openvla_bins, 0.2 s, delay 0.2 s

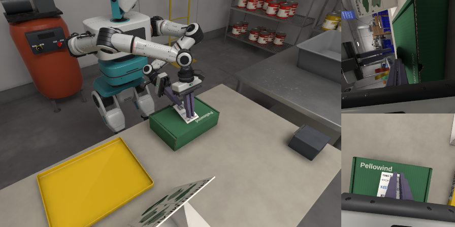R 89 4 926, 14 86 48, -78 40 -49, 8. L 41 -49 1002, 60 70 -39, -18 59 79, 0. Base. Camera 734, 1 -76 -65

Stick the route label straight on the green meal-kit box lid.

130 131 132 128 128 128 52 127 130 130 128 128 128 0 128 128 128
